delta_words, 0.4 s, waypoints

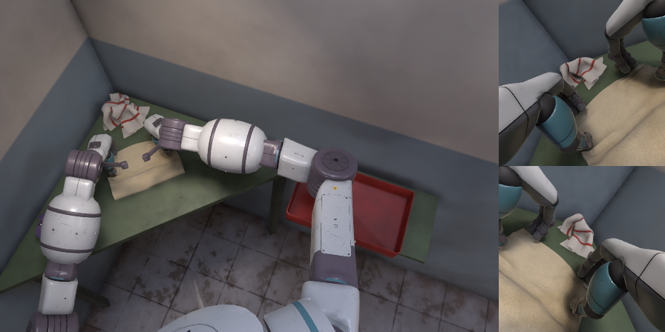R -296 1253 681, -1 100 4, -56 -4 83, 48, tips 21 24 153, 30 92 155, 6 92 154. L -453 1254 614, -2 100 3, 21 3 -98, 47, tips 21 -24 153, 30 -91 154, 6 -92 154. Base. Camera 1286, 0 90 43, 100 0 0

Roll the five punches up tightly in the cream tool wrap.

R down 15t500499500i500500500m500499500 L down 12t500500500i500499500m500500501 B500500500
